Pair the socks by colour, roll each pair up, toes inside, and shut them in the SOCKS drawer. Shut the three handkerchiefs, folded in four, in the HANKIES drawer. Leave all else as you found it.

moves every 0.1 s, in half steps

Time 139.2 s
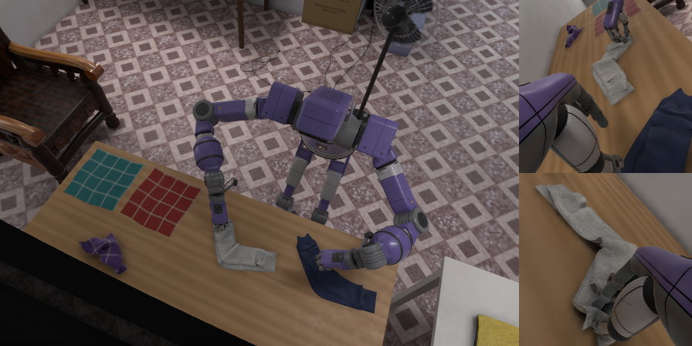C559 R472841394500600499514499401004t516534624i524552626m506553625r490540566e453777490 L570805341500600499598500482024t515481624i515426625m507457574r490460566e646788374

Rt499504500i500494499m500495500
Rt499505500m500495500
Rt500506500m500495500
Rt500507499
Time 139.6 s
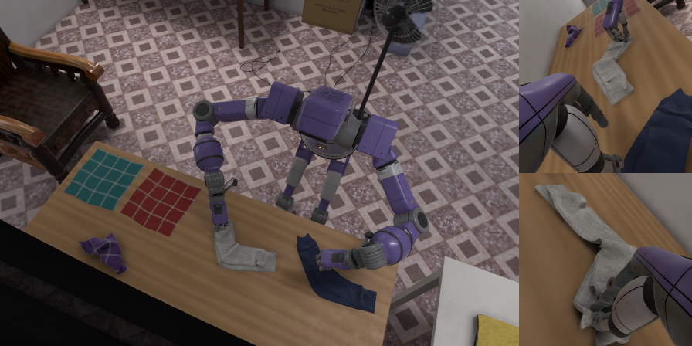C559 R472841394500600499514499401000t515535626i525549625m506549626r490540566e453777489 L570805341500600499598500482024t515481624i515426625m507457574r490460566e646788374

Rt500511497i498494498m500495498r500500499
Rt501520493i496491496m499491495r500500497
Rt502526490i495488495m498488493
Rr500500497
Rr500500497
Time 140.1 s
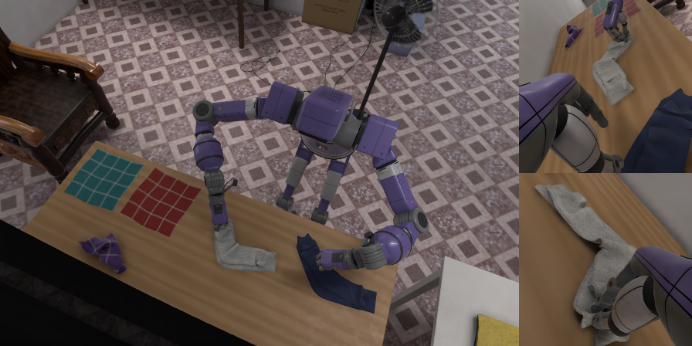C559 R472841394500600499514499401000t516535625i524548625m508549626r490540562e453777489 L570805341500600499598500482024t515481624i515426625m507457574r490460566e646788374

hold
Rr500500497
hold
Rr500501497
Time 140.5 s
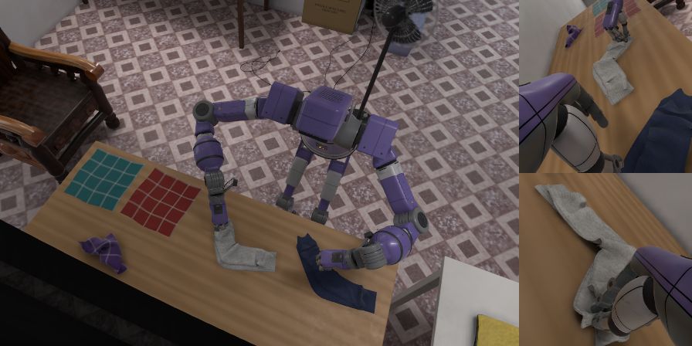C559 R472841394500600499514499401000t516535625i524548625m508549626r490540559e453777489 L570805341500600499598500482024t515481624i515426625m507457574r490460566e646788374

hold
Rr500501498
Rr500501499
R501504502r500501499
R501498506r500502499
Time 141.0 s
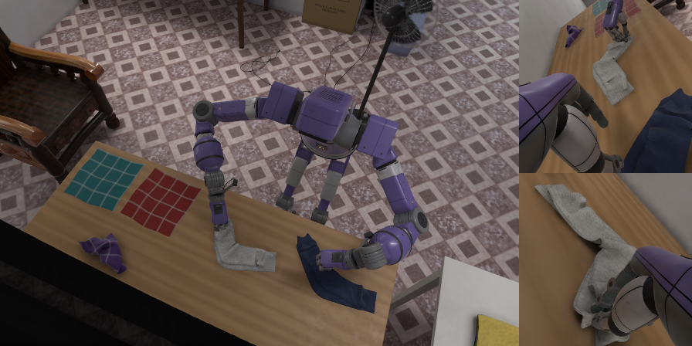C559 R472841394500600500514500401000t516535625i524548625m508549626r490542556e453777489 L570805341500600499598500482024t515481624i515426625m507457574r490460566e646788374

R501494511
R499492516
R500494522
R498496528
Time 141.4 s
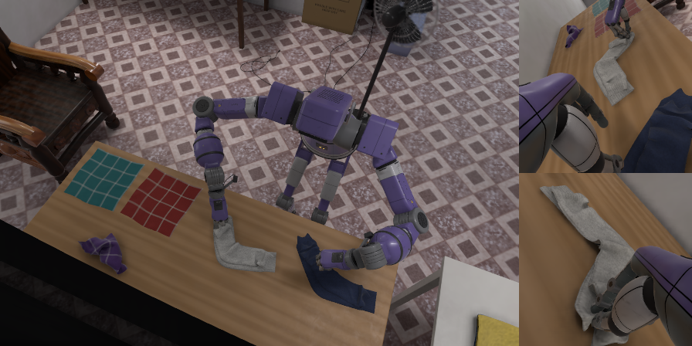C559 R472840398500600500514500401000t515535625i524547625m508549626r490543556e453775493 L570805341500600499598500482024t515481624i515426625m507457574r490460566e646788374

R497498530
R495498531
R494498529
R496500524
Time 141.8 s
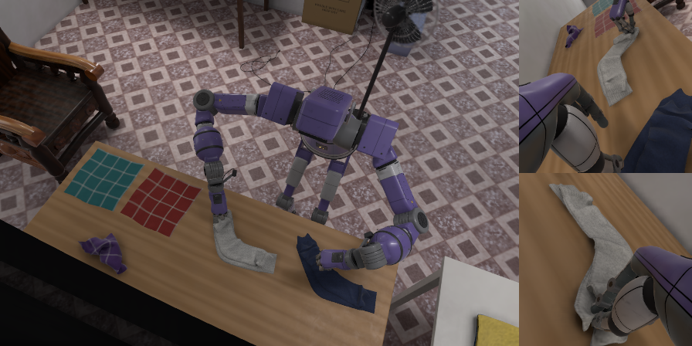C559 R471839405500600500514500401000t515535625i524547625m508549626r490543556e454771499 L570805341500600499598500482024t515481624i515426625m507457574r490460566e646788374

R499502516
R499500507
hold
hold
R500488496505500502500
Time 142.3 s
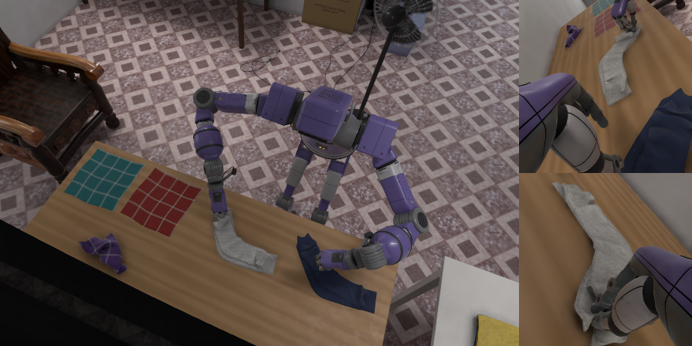C559 R471839406500600500514500401000t515535625i524547625m508549626r490543556e454769500 L570805341500600499598500482024t515481624i515426625m507457574r490460566e646788374

R502476490512496501500
R503468483519494502500
R503466479524492504500
R506470471529496504500
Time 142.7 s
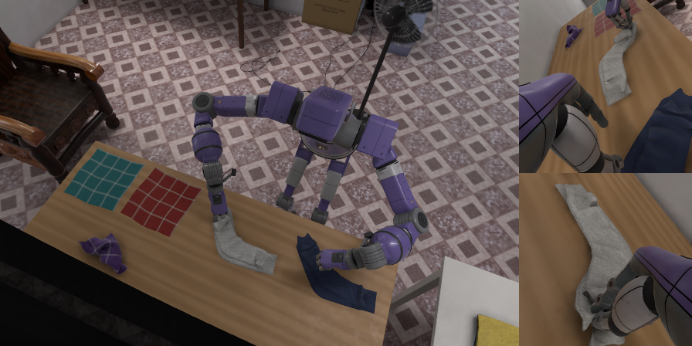C559 R471833404498599513517513402000t516536625i524547625m508549626r490543556e453772493 L570805341500600499598500482024t515481624i515426625m507457574r490460566e646788374

R507476463532498507500
R508482456535500508500
R508488456534500506500
R510496455532500507500
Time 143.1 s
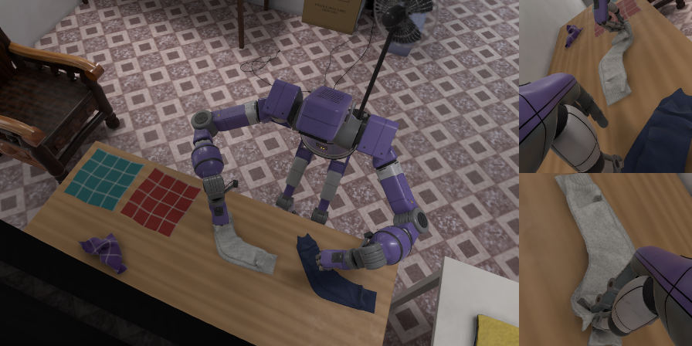C559 R472829396494593537517537409000t515536625i524547625m508549626r490543556e454777472 L570805341500600499598500482024t515481624i515426625m507457574r490460566e646788374

R510504455532500507500
R510510455535500508500
R508514456533500509500
R507520459528500507500
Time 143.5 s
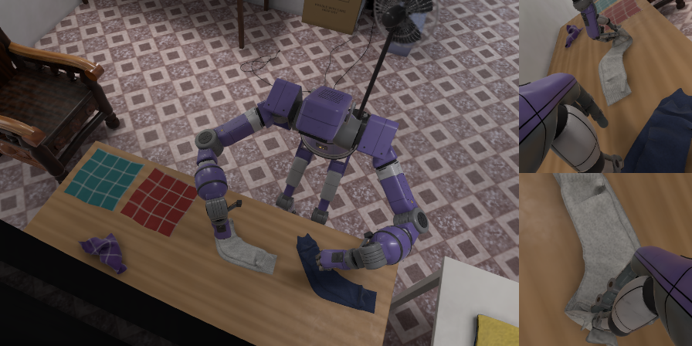C559 R474830387489580559515560421000t515536625i524547625m508549626r490543556e460778450 L570805341500600499598500482024t515481624i515426625m507457574r490460566e646788374

R508526465522500505500
R505526473515498504500
R504522480511498504500
R502512490
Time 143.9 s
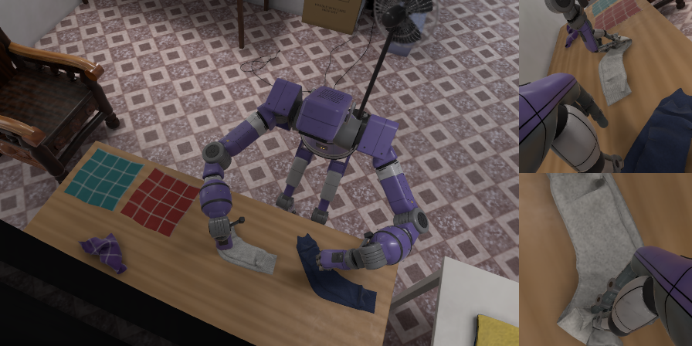C559 R475835381487571569513571430000t515536625i524547625m508548626r490543556e468780437 L570805341500600499598500482024t515481624i515426625m507457574r490460566e646788374

R501504497
hold
hold
hold
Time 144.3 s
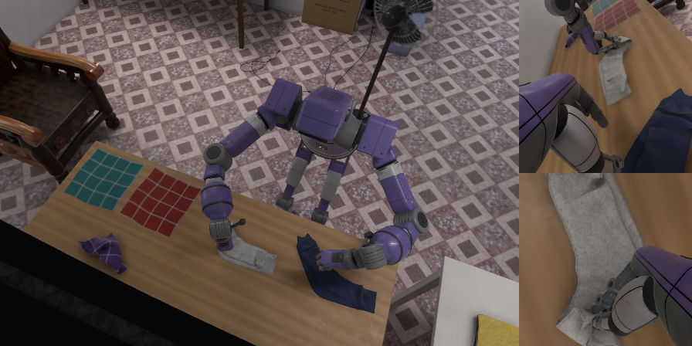C559 R475835381486571570513571431000t515536625i524547625m508548626r490543556e469780437 L570805341500600499598500482024t515481624i515426625m507457574r490460566e646788374

R501500497m497489494
R500500496t501518493i498496498m498495496r500499502
R502502495t501504497i501508500m499507498r500497506
R502502495t501494499i501516502m501515500r500498506
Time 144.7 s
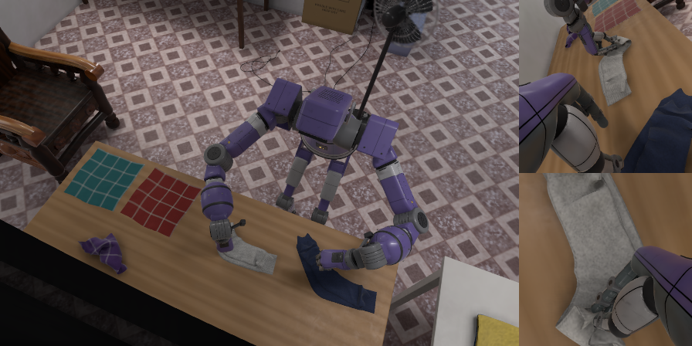C559 R476836380486571569513571431000t515537624i524551625m506553624r490541560e469780436 L570805341500600499598500482024t515481624i515426625m507457574r490460566e646788374

R500502496t500491500i501517500m500515500r500499506
R500500496t500491501i499513500r500500505
R501500497t500496500i499505499
Rt500499500m500501500
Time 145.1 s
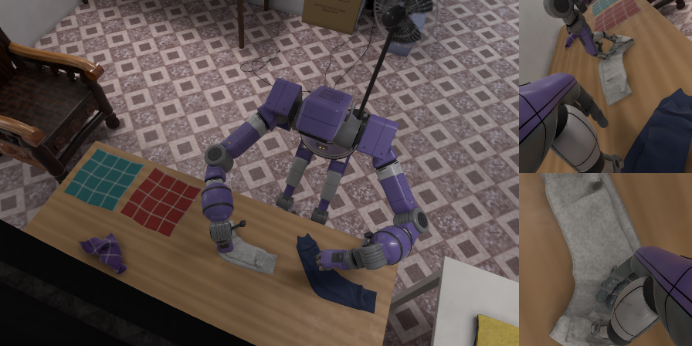C559 R476836379487571569513571431022t515529624i524566625m506565625r490541566e470780435 L570805341500600499598500482024t515481624i515426625m507457574r490460566e646788374

Ri500499500
Rm500499500
hold
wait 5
R503500483
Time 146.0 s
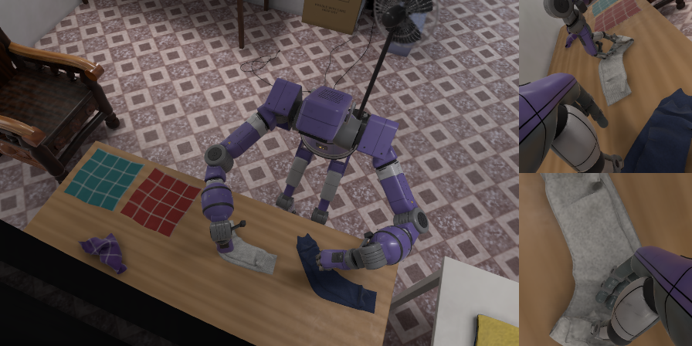C559 R476836379487571569513571431021t515528624i524565625m506564625r490541566e470780435 L570805341500600499598500482024t515481624i515426625m507457574r490460566e646788374

R507498468
R507494463497500499500e521486470
R506490466495500498500
R504480471490500498500
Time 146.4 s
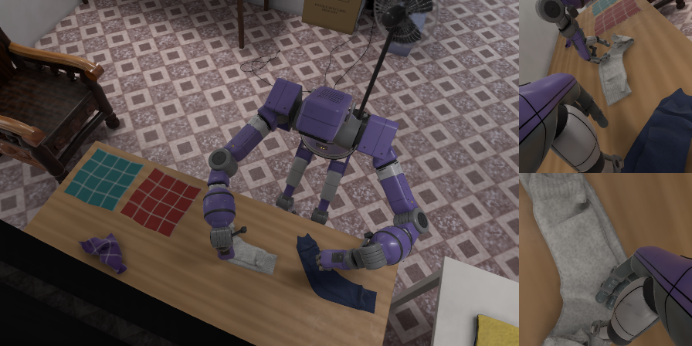C559 R477834371488572568514569429021t515528624i524565625m506564625r490541566e474778429 L570805341500600499598500482024t515481624i515426625m507457574r490460566e646788374

R505474478486500498500
R502480486490500498500
R500494496
hold
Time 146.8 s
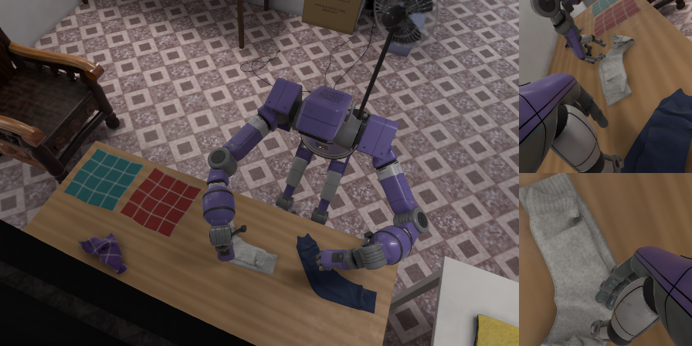C559 R478831369488576564514565425021t515528624i524565625m506564625r490541566e474776429 L570805341500600499598500482024t515481624i515426625m507457574r490460566e646788374

hold
R499494503496500500500t500497500i500503500m500504500
R497488508488500499500t500492500i500509500m500509500
R496480511483500497500t500488500i500513500m500513500
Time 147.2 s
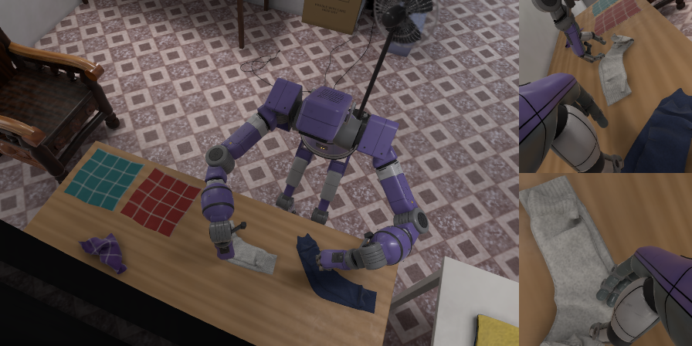C559 R478829369489580559515560421033t515523624i524571625m506571625r490541566e471776432 L570805341500600499598500482024t515481624i515426625m507457574r490460566e646788374

R495476513480500494500t500490500
R495474518475500494500
R494474520473500495500
R494478520473500495500
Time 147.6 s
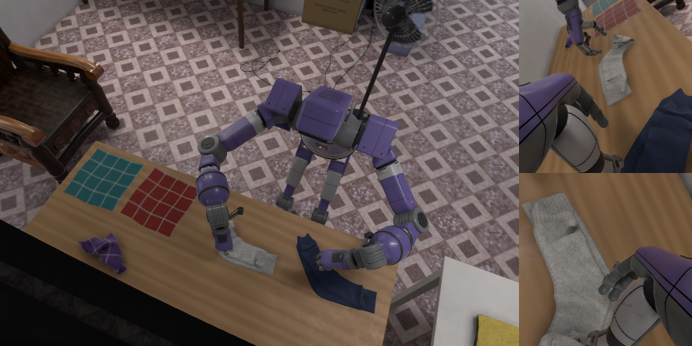C559 R477824373491590542517543411048t515515624i524578625m506578625r490541566e463777444 L570805341500600499598500482024t515481624i515426625m507457574r490460566e646788374

R495486522472500493500
R495494522472500493500
R493498523471500494500
R493498523472500493500
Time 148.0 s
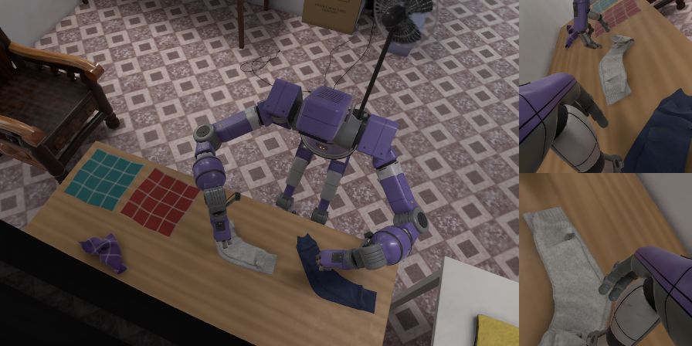C559 R476823377495598521518522404048t515515624i524578625m506578625r490541566e457779459 L570805341500600499598500482024t515481624i515426625m507457574r490460566e646788374

R494500525472500493500
R495502527472500493500
R493500528472500493500
R493500528471500494500e491486575
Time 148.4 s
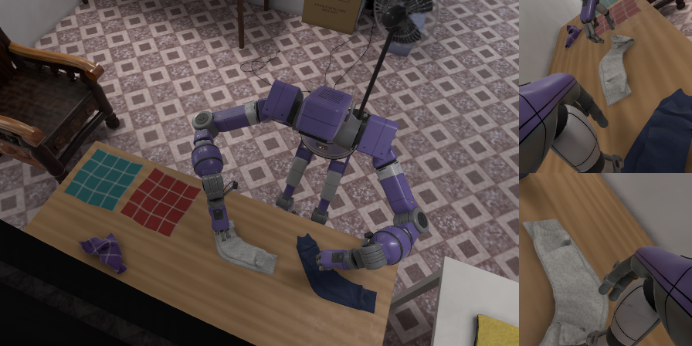C559 R474823382500600500519500402048t515515624i524578625m506578625r490541566e454779476 L570805341500600499598500482024t515481624i515426625m507457574r490460566e646788374

R493502528471500494500e494480576
R495504527472500493500
R495502527472500493500
R494502525472500493500
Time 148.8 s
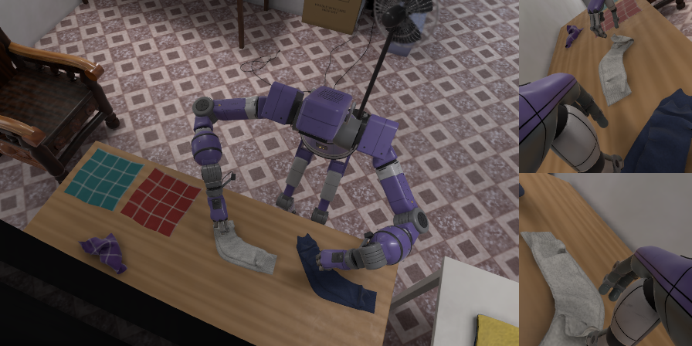C559 R473823387504598478518478404048t515515624i524578625m506578625r490541566e453774491 L570805341500600499598500482024t515481624i515426625m507457574r490460566e646788374

R494504525471500494500
R495510527471500496500
R497516526472500493500
R494528525471500494500
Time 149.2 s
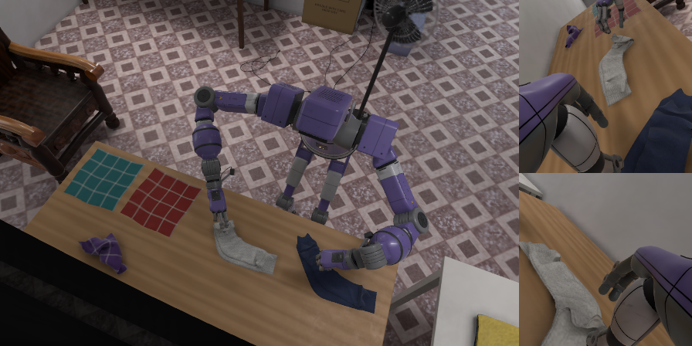C559 R473825392508590458517457411048t515515624i524578625m506578625r490541566e454769502 L570805341500600499598500482024t515481624i515426625m507457574r490460566e646788374

R491538524471502496500
R497542517478500495500
R501544506482498495500
R502540495
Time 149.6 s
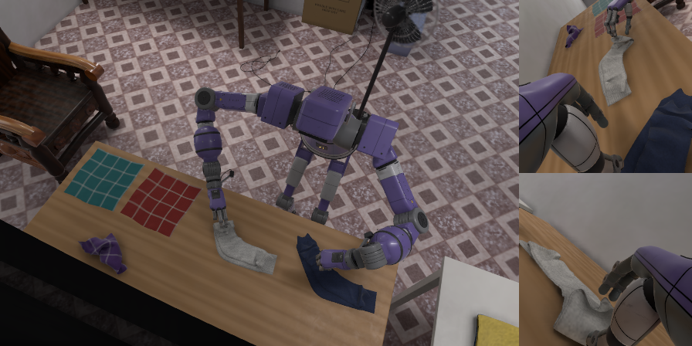C559 R472834394511582444516443419048t515515624i524578625m506578625r490541566e455771504 L570805341500600499598500482024t515481624i515426625m507457574r490460566e646788374

R504536489497500499500
R503520492
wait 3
Rt500497500
Rt500502500i500497500m500498500
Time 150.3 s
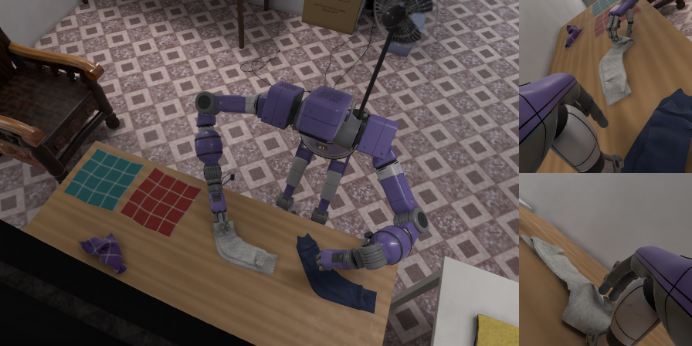C559 R473837393511582443515442420046t515517624i524578625m506578625r490541566e455774502 L570805341500600499598500482024t515481624i515426625m507457574r490460566e646788374

R499504498t500505500i500495500m500495500
R498504496
Rt500503500i500495500m500496500
R501502497t500503500i500495500m500496500
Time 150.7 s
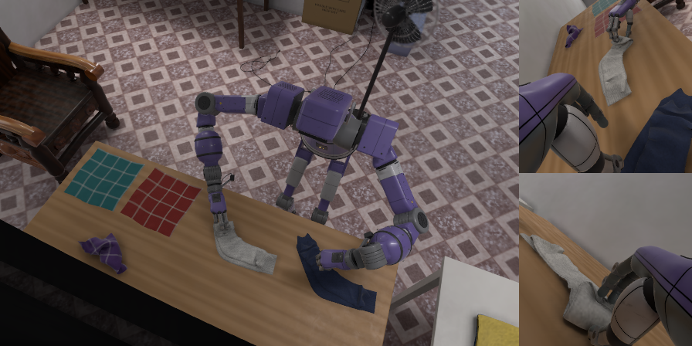C559 R472838392511582444515443420036t515522624i524573625m506573625r490541566e455775501 L570805341500600499598500482024t515481624i515426625m507457574r490460566e646788374

R501502497m500496500
R499502498t500503500i500496500m500496500
R499502498t500503500i500496500m500496500
R499502498t500503500i500496500m500496500
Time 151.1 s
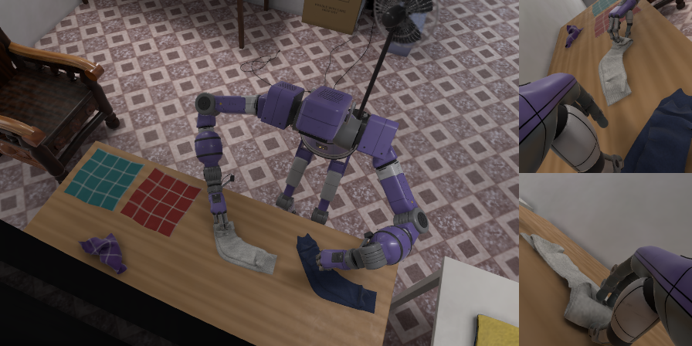C559 R472839392511582443515442420027t515525624i524567625m506568625r490541566e455775501 L570805341500600499598500482024t515481624i515426625m507457574r490460566e646788374

R499502498t500503500i500495500m500496500
R499502498t500503500i500495500m500496500
R499504498t499503500i500495500m500496500
Rt499504500i500495500m500496500
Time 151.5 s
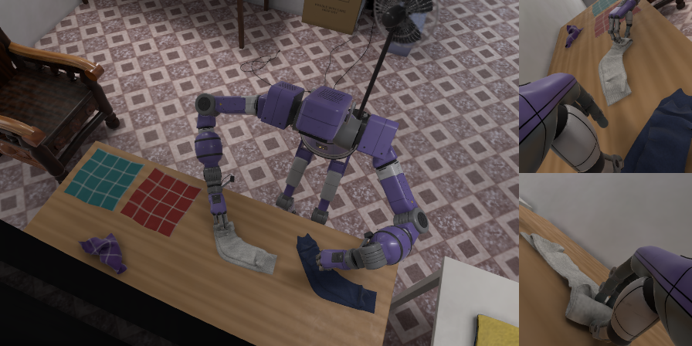C559 R472839392511582443515442420019t515529624i524562625m506563625r490541566e455776500 L570805341500600499598500482024t515481624i515426625m507457574r490460566e646788374

R501502497i500495500m500495500
R501502497t500504500i500495500m500495500
R499504498t500504500i500494500m500495500
Rt500505500i500494500m500495500
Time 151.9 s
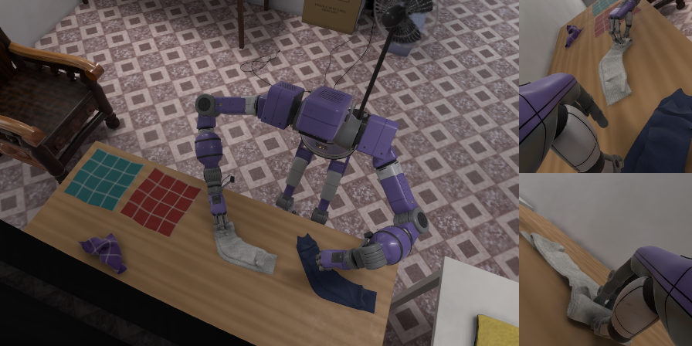C559 R472840391511582443515442420010t515532624i524556626m506558625r490541566e455776500 L570805341500600499598500482024t515481624i515426625m507457574r490460566e646788374

Rt500505500i499494500m500495500
Rt500505500i499493499m500494500
Rt500507500i499493498m500494500
Rt500503499m500493499
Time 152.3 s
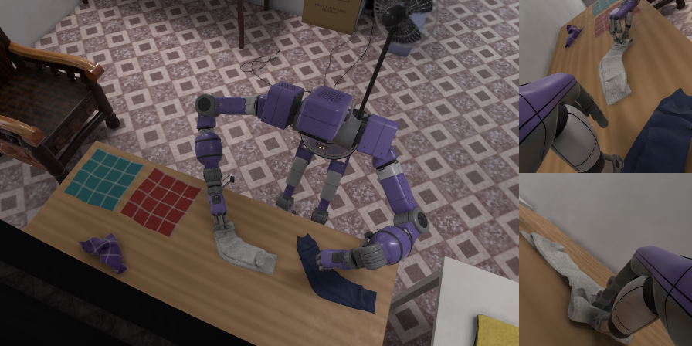C559 R472839391511582443515442420004t515534626i525552626m507554627r490541566e455776500 L570805341500600499598500482024t515481624i515426625m507457574r490460566e646788374

Rt500505499i499496499m499496499
Rt500511497i498494498m499494497
Rt501516496i497492497m499493496r500500497
Rt501518494i497491496m499491495
Ri497491497r500500497
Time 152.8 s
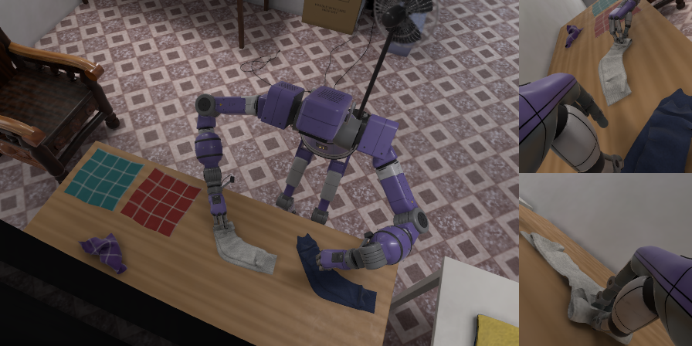C559 R472840391511582443515442420003t515534626i525551626m507553627r490541563e455776500 L570805341500600499598500482024t515481624i515426625m507457574r490460566e646788374

R501502497r500500497
R501500497505500502500
R501496497511500504500r500500497
R502490495517498503500r500501497
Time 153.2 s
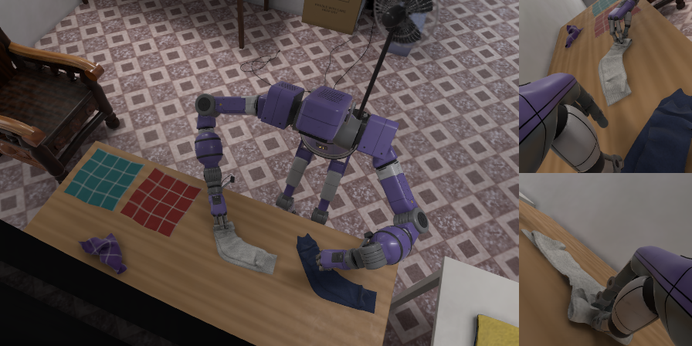C559 R472839391510584447516446418003t515534625i525551626m506553627r490541560e455776500 L570805341500600499598500482024t515481624i515426625m507457574r490460566e646788374

R503488492521498503500
R501486488527498505500r500501497
R501486488529498506500
R503486488529496506500r500501498e492484469
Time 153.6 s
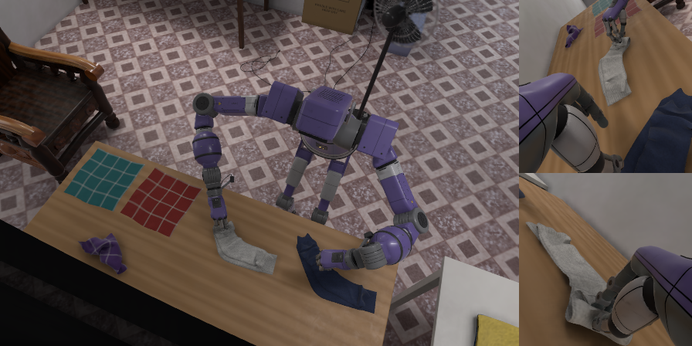C559 R473837389507593464519463409002t515534625i525550626m506553626r490542556e453772496 L570805341500600499598500482024t515481624i515426625m507457574r490460566e646788374

R506490488529496506500
R505488487528494509500
R504490485528492509500
R503492483528492509500
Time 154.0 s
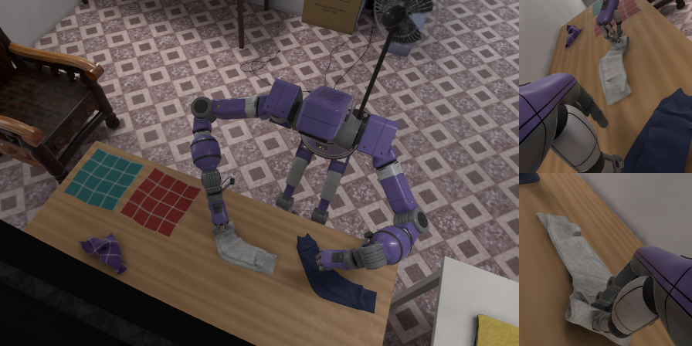C559 R473835387503599485525485404002t515534625i525550626m506552626r490543556e452771488 L570805341500600499598500482024t515481624i515426625m507457574r490460566e646788374

R505492482528492509500
R505494482528492509500
R505496482528492509500
R507496483528492509500
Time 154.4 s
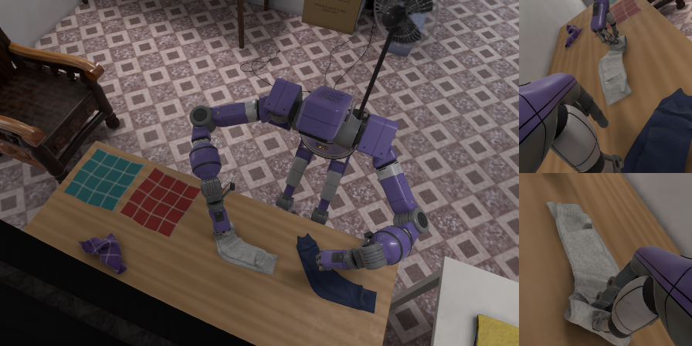C559 R474834384497600507531507405002t515534625i525550626m506552626r490543556e452771475 L570805341500600499598500482024t515481624i515426625m507457574r490460566e646788374

R507496483529492510500
R507498481528492511500
R507500481528492511500
R506502484526492512500
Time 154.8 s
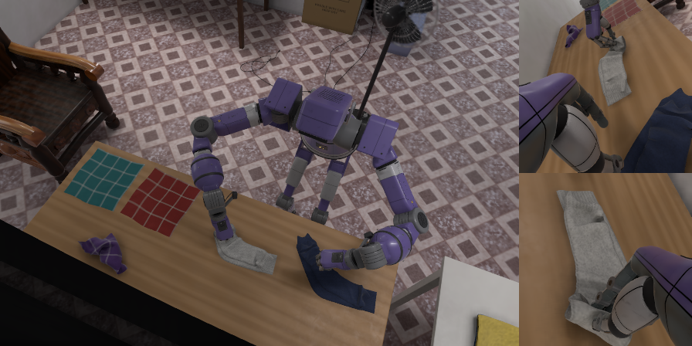C559 R475833381489595527535530411002t515534625i525550626m506552626r490543556e455771460 L570805341500600499598500482024t515481624i515426625m507457574r490460566e646788374

R506504484526492512500
R507506483527490514500
R507508483527490514500
R508508485527490514500
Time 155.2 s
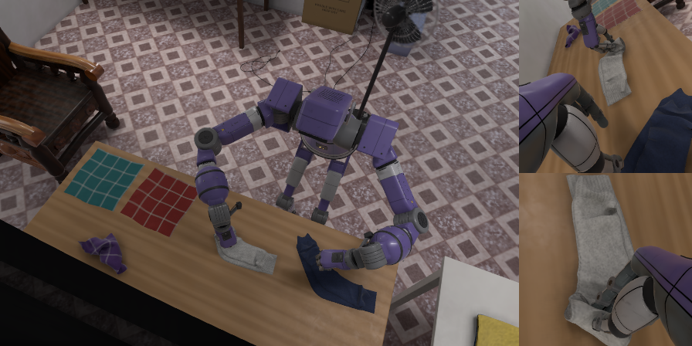C559 R476834379477587545537550422002t515534625i525550626m506552626r490543556e460770446 L570805341500600499598500482024t515481624i515426625m507457574r490460566e646788374

R508508485526490512500
R508508485523492511500
R507508486520492510500
R505508491516494510500
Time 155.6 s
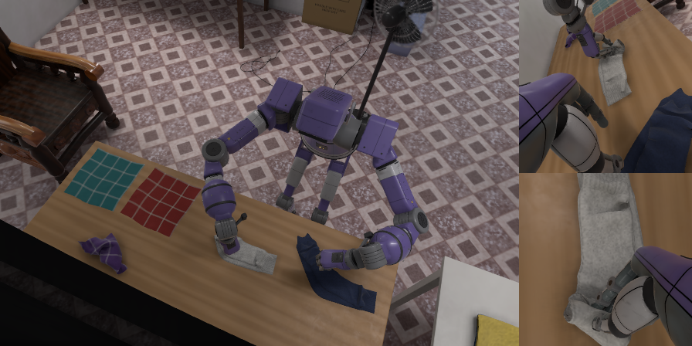C559 R478835376467575557537566435002t515534625i525550626m506552626r490543556e468770434 L570805341500600499598500482024t515481624i515426625m507457574r490460566e646788374

R504506494511496508500e522494472
R503504496506496504500
hold
hold
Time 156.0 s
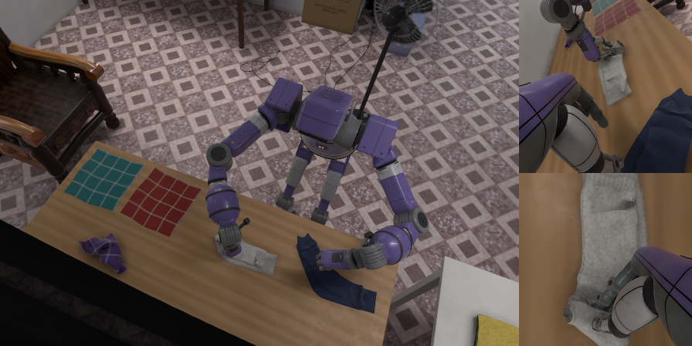C559 R478836375463570561536571440002t515534625i525550626m506552626r490543556e471770430 L570805341500600499598500482024t515481624i515426625m507457574r490460566e646788374

hold
hold
R501500497500498500500
R504500494501496502500
R508500489503492501500
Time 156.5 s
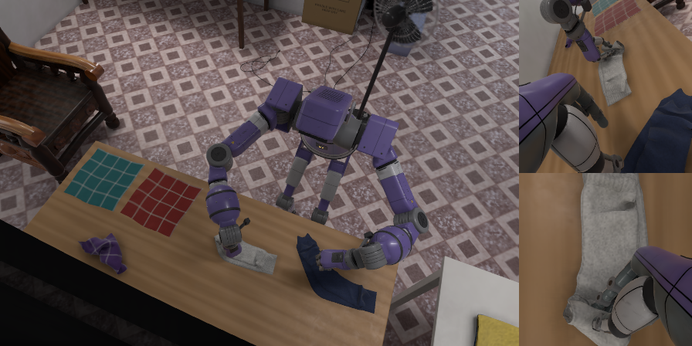C559 R478836375462570560537571440002t515534625i525550626m506552626r490543556e472770429 L570805341500600499598500482024t515481624i515426625m507457574r490460566e646788374

R512500488503488501500
R514502487504488503500
R510500489504490503500
R508500489503490501500
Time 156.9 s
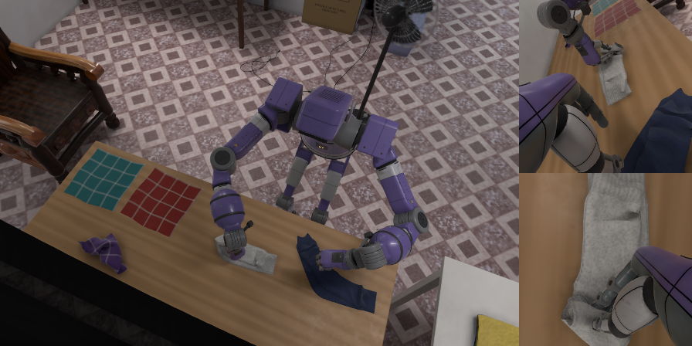C559 R480836372456568559540573445002t515534625i525550626m506552626r490543556e476770425 L570805341500600499598500482024t515481624i515426625m507457574r490460566e646788374

R507500492503492501500
hold
hold
hold
R501498497t501515496i498494498m500495497r500500501
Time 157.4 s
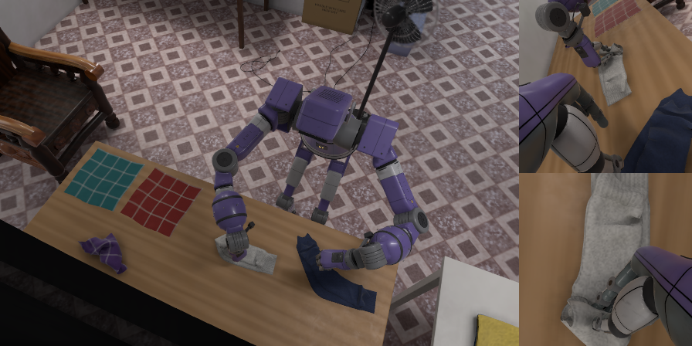C559 R481836371454567558542574448002t515534625i525550626m506552626r490543556e477770424 L570805341500600499598500482024t515481624i515426625m507457574r490460566e646788374

R503498496t501507497i499503500m500502498r500499504
R505498496t500498499i499508500m500510500r500499505
R503498496t500495499i500514501m500512500r500497507
R503498496t500493500i500514499m500511500r500498507
